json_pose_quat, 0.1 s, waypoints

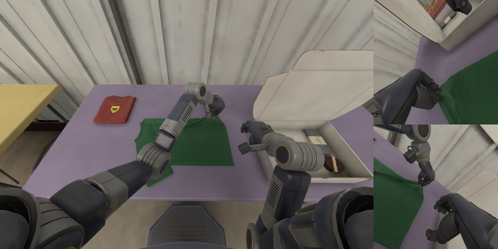R 393 -239 146, 21 0 -98, 98 -1 21, 55, tips 15 12 124, 21 82 125, 4 82 125, -12 82 122, -27 84 109. L 594 -149 77, 22 0 -98, -25 97 -6, 0, tips 15 -38 125, 21 -53 126, 5 -48 126, -13 -47 122, -28 -49 110. Base. Camera 108 -1 611, 61 0 -79, 0 -100 0
{"right": {"position": [0.393, -0.239, 0.146], "rotation": [0.076, 0.706, 0.700, 0.074], "gripper": 0.055, "thumb": [0.015, 0.012, 0.124], "index": [0.021, 0.082, 0.125], "middle": [0.004, 0.082, 0.125], "ring": [-0.012, 0.082, 0.122], "little": [-0.027, 0.084, 0.109]}, "left": {"position": [0.594, -0.149, 0.077], "rotation": [0.111, -0.128, 0.985, -0.015], "gripper": 0.000, "thumb": [0.015, -0.038, 0.125], "index": [0.021, -0.053, 0.126], "middle": [0.005, -0.048, 0.126], "ring": [-0.013, -0.047, 0.122], "little": [-0.028, -0.049, 0.110]}, "base": [0.000, 0.000, 0.000]}

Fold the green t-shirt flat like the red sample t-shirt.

{"right": {"rotation": [0.079, 0.706, 0.700, 0.076], "gripper": 0.056, "ring": [-0.013, 0.082, 0.121]}, "left": {"position": [0.591, -0.151, 0.077], "rotation": [0.127, -0.119, 0.985, -0.014], "thumb": [0.021, -0.080, 0.100], "index": [0.019, -0.028, 0.113], "middle": [0.005, -0.035, 0.118], "little": [-0.028, -0.050, 0.110]}, "base": [0.000, 0.001, 0.000]}
